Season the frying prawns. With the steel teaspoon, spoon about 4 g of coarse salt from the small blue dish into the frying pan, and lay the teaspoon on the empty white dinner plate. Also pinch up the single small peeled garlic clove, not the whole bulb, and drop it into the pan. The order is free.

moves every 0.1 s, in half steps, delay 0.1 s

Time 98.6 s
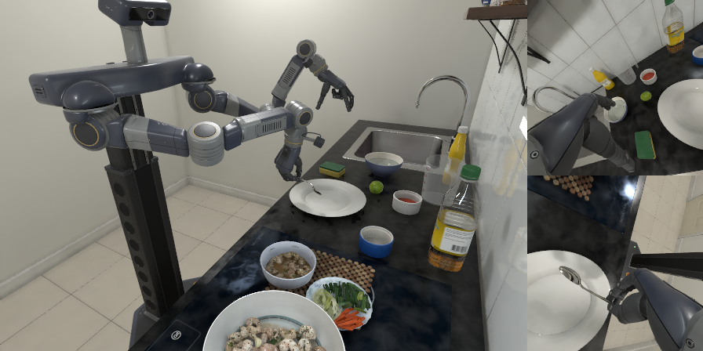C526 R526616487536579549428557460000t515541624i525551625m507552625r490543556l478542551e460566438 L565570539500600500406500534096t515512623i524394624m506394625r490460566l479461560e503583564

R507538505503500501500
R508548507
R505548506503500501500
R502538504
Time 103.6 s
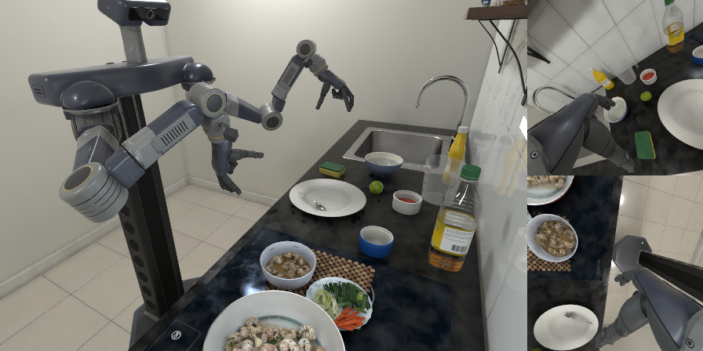C526 R487588438566559546442579481096t515488623i524606624m507606625r490540566l479539559e416568380 L565570539500600500406500534096t515512623i524394624m506394625r490460566l479461560e503583564

hold
hold
R497500499
hold
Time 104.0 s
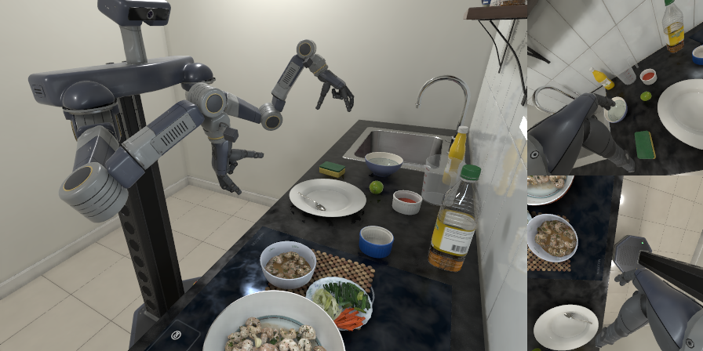C526 R487588438566559546442579481096t515488623i524606624m507606625r490540566l479539559e416568380 L565570539500600500406500534096t515512623i524394624m506394625r490460566l479461560e503583564

hold
hold
hold
hold
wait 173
done
